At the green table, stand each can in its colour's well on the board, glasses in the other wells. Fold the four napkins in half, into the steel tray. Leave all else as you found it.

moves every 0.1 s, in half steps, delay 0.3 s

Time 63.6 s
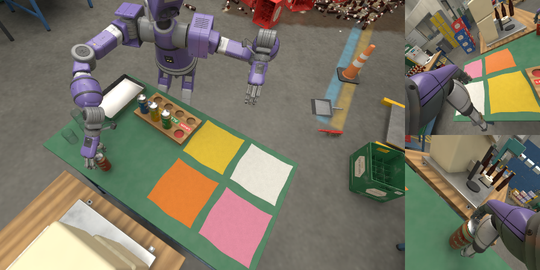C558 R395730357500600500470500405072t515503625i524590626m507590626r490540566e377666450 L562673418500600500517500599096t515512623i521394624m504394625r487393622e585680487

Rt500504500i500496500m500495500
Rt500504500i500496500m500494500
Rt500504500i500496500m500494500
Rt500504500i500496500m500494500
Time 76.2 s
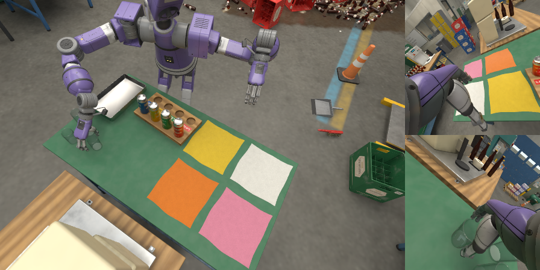C558 R375741386500600500462500407075t515502624i523592625m506591625r490540566e350676475 L562673418500600500517500599096t515512623i521394624m504394625r487393622e585680487

Rt500505500i500495500m500495500
Rt500505500i500495500m500495500
Rt500504500i500495500m500495500
Rt500504500i500495500m500495500
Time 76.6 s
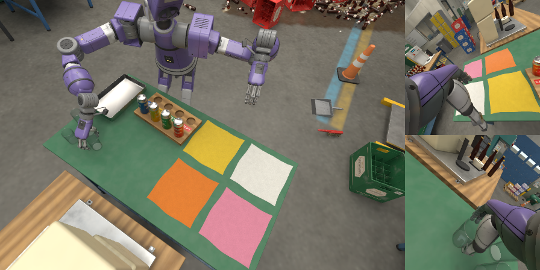C558 R376741386500600500462500407062t515508624i523585625m506585625r490540566e351676475 L562673418500600500517500599096t515512623i521394624m504394625r487393622e585680487

Rt500504500i500495500m500495500
Rt500504500i500495500m500496500
Rt500499500i501500500m500496500
Rm500496500
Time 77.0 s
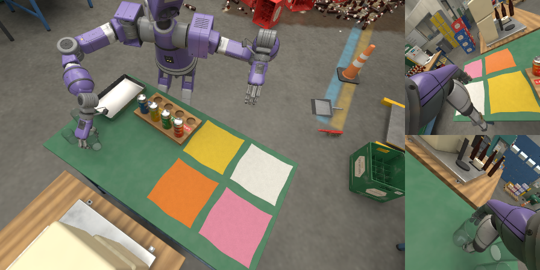C558 R376741386500600500462500407051t515513624i523579625m506579625r490540566e351676475 L562673418500600500517500599096t515512623i521394624m504394625r487393622e585680487

Rt500501500i500499500m500501500
Rt500508500i499496500m500499500r500500499
Rt501514498i499493499m500497499r500500497
Rt501516498i499492499m500493499
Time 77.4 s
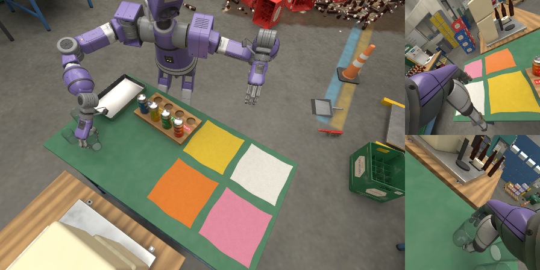C558 R376741386500600500462500407049t515512624i524577626m506574625r490540566e351676475 L562673418500600500517500599096t515512623i521394624m504394625r487393622e585680487

Rm500493498r500500497
Rt501515498i499490498m500492498r500500497
hold
Rr500500497
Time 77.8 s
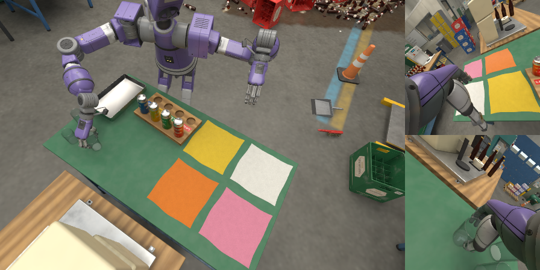C558 R376741386500600500462500407045t515515624i524576626m506574625r490540563e351676475 L562673418500600500517500599096t515512623i521394624m504394625r487393622e585680487

Rr500501497
hold
hold
R500482500r500501498
R500458500
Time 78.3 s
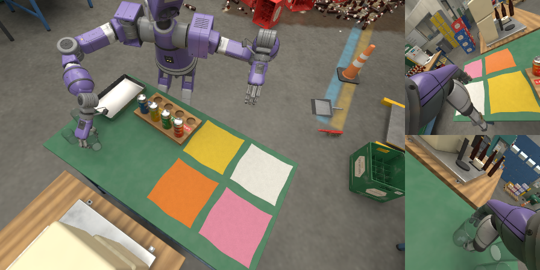C558 R376741386500600500462500407045t515515624i524575625m506574625r490541559e351676475 L562673418500600500517500599096t515512623i521394624m504394625r487393622e585680487

R504432501
R511416503r500501499
R525412508
R541424515
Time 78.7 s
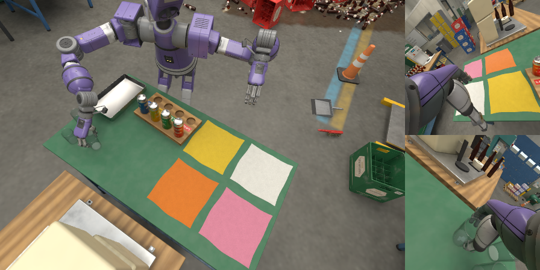C558 R376737386500600500462500407045t515515624i524575625m506574625r490542557e350674475 L562673418500600500517500598096t515512623i521394624m504394625r487393622e585680487

R558436521
R571448525
R578458527
R582464528e524472473
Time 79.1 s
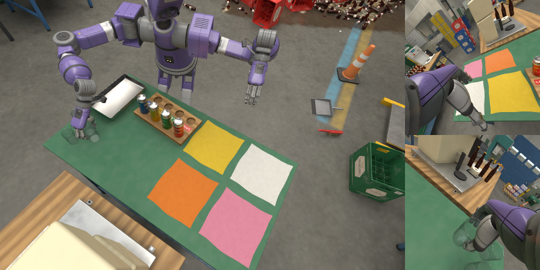C558 R381720388500600500462500407045t515515624i524575625m506574625r490543556e350668475 L562673418500600500517500599096t515512623i521394624m504394625r487393622e585680487

R579466528
R582464528
R581470529
R582466528
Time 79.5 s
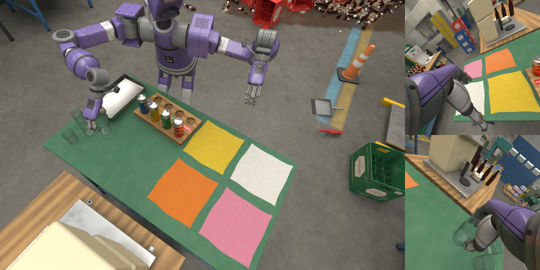C558 R397710394500600500462500407045t515515624i524575625m506574625r490543556e353663471 L562673418500600500517500599096t515512623i521394624m504394625r487393622e585680487

R584468529
R582474531
R585478531
R585482531
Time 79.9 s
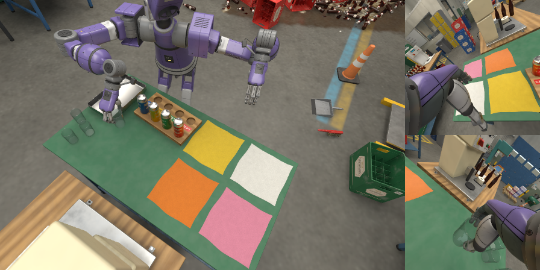C558 R415702400500600500462500407045t515515624i524575625m506574625r490543556e360658464 L562673418500600500517500598096t515512623i521394624m504394625r487393622e585680487

R585488531
R586492532e568476466
R588494534e573460471
R588496534e578448481
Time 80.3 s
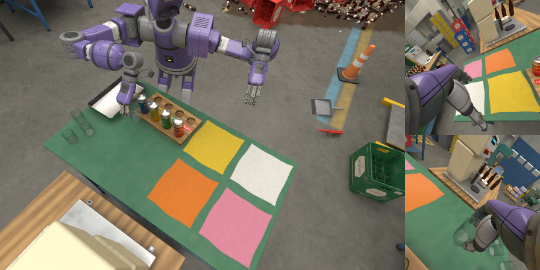C558 R433698406500600500462500407045t515515624i524575625m506574625r490543556e372654455 L562673418500600500517500599096t515512623i521394624m504394625r487393622e585679487

R586496532e582450486
R585502531e586472484
R586500532500500500500e583480487
R586500532e586472495
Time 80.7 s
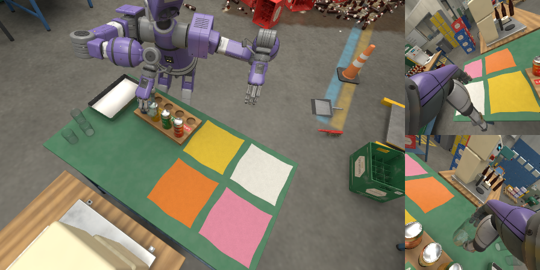C558 R452696413500600500462500407045t515515624i524575625m506574625r490543556e387646449 L562672418500600500517500599096t515512623i521394624m504394625r487393622e585680487

R586500532e589474501
R588496534
R586500535
R584502532
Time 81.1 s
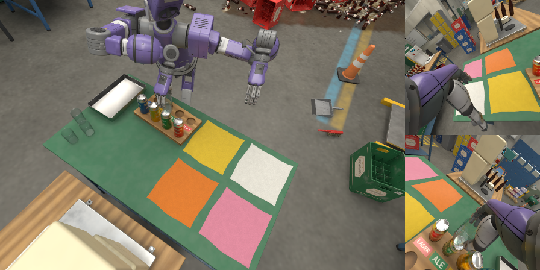C558 R471697420499600500462500408045t515515624i524575625m506574625r490543556e406640447 L562673418500600500517500599096t515512623i521394624m504394625r487393622e585680487

R576522528
R559544522
R535568513e540550491
R511582503e514568480
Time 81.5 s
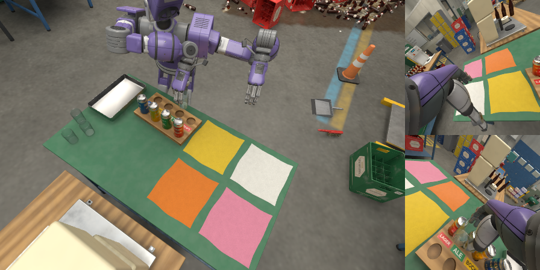C558 R490697427499600500462500408045t515515624i524575625m506574625r490543556e425638448 L562673418500600500517500599096t515512623i521394624m504394625r487393622e585680487

R500592500e503594477
R497590500i500492499e497606480
R499580501e497600489
R501566501e499586496
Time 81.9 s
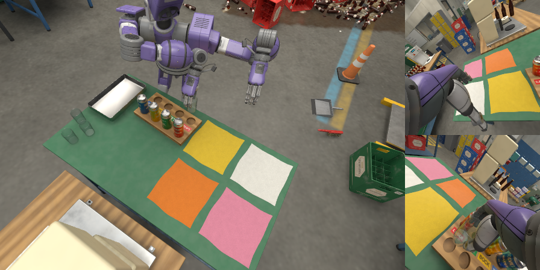C558 R499710430499600500462500408045t515515624i524575625m506574625r490543556e435648446 L562673418500600500517500599096t515512623i521394624m504394625r487393622e585680487

R500550500e497570500
R500538500e496552501
R499518499e496528501
R500506500
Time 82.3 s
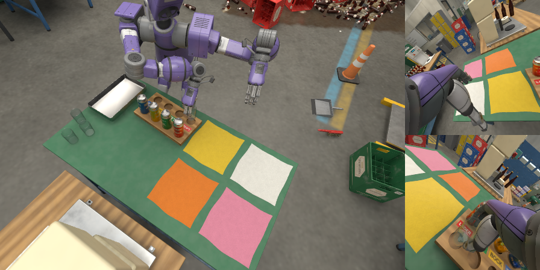C558 R498728431500600500462500408045t515515624i525576625m507574625r490543556e435669443 L562673418500600500517500599096t515512623i521394624m504394625r487393622e585680487

hold
hold
R499500501
R499502501
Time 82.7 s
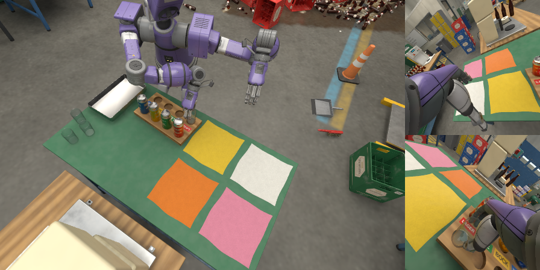C558 R498733430500600500462500408045t515515624i525576625m507574625r490543556e434677444 L562673418500600500517500599096t515512623i521394624m504394625r487393622e585680487

R499506499
R500508497e499516501
R500508500e497522503
R500508500e497522503
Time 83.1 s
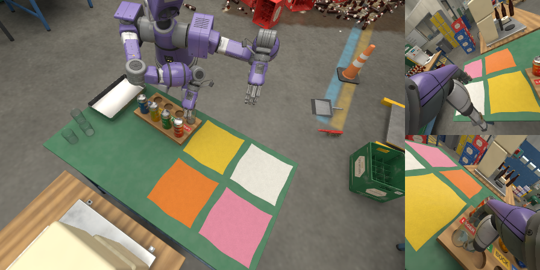C558 R498733431500600500462500407045t515515624i525576625m507574625r490543556e434677444 L562673418500600500517500599096t515512623i521394624m504394625r487393622e585680487

R500508500e500516503
R500510500
R500510500
R500510500
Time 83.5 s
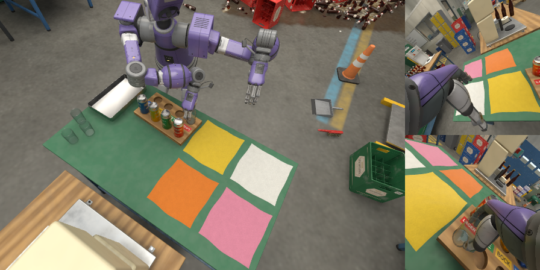C558 R498735430500600500462500408045t515515624i525576625m507574625r490543556e434680444 L562673418500600500517500599096t515512623i521394624m504394625r487393622e585680487

R500508500
R500506500
R500506500
R500506500e500514503
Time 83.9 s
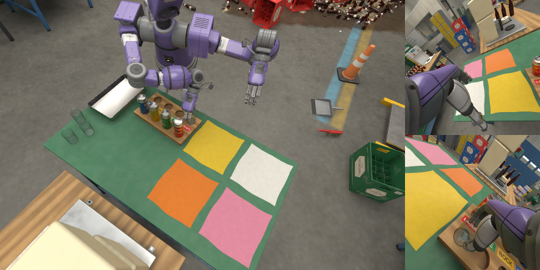C558 R498737430500600500462500407045t515515624i525576625m507574625r490543556e434682444 L562673418500600500517500598096t515512623i521394624m504394625r487393622e585680487

R500508500e499522504
R500500500e501494499
R500498500
hold
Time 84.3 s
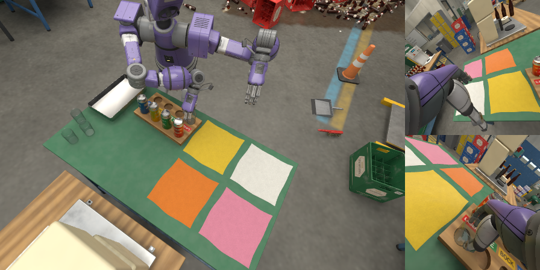C558 R498738430500600500462500408045t515515624i525575625m507574625r490543556e434683445 L562673418500600500517500599096t515512623i521394624m504394625r487393622e585680487

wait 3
Rt501509499i499495499m500496499
Rt500501500i500499500m500499500
Rt500499500i500501500m500501500
Rt500499500i500502500m500502500
Rt500498500i500502500m500502500
Rt500498500i500503500m500503500
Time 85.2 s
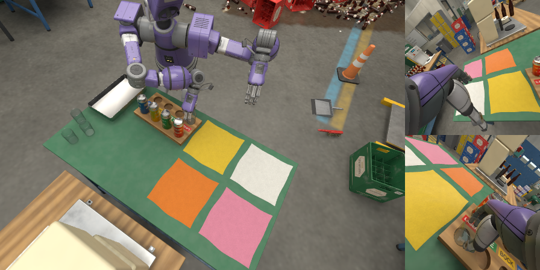C558 R498738430500600500462500408046t515514624i525576625m507574625r490543556e434683444 L562673418500600500517500599096t515512623i521394624m504394625r487393622e585680487

Rt500493500i500508500m500509500r500499503
Rt500489500i500513500m500514500r500499505
Rt500491500i499511500m500513500r500499506
Rr500499506
Rr500499505
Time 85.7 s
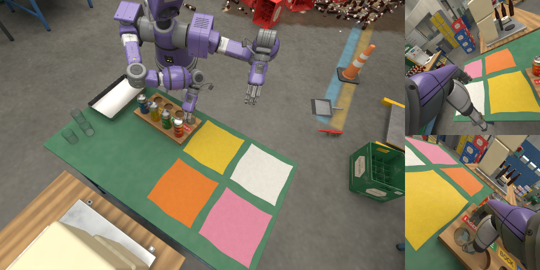C558 R498738430500600500462500408058t515509625i525583626m507581625r490542557e434683444 L562673418500600500517500599096t515512623i521394624m504394625r487393622e585680487

Rr500499504
R500492500
R500472500
R500448500
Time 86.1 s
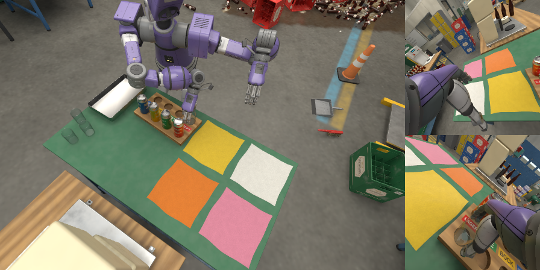C558 R498738430500600500462500408075t515502624i524591626m507592625r490541564e434683444 L562673418500600500517500599096t515512623i521394624m504394625r487393622e585680487

R500426500e500452494
R500412500e503418494
R500404500e504392499
R489412500e489388503
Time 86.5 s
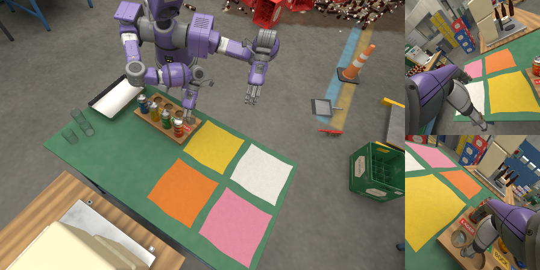C558 R498730430500600500462500408075t515502624i524591626m507592625r490540566e434679444 L562673418500600500517500599096t515512623i521394624m504394625r487393622e585680487

R465422493e463390506
R439446487500498500500e439414504
R419474485e419452499
R409496483501498501500
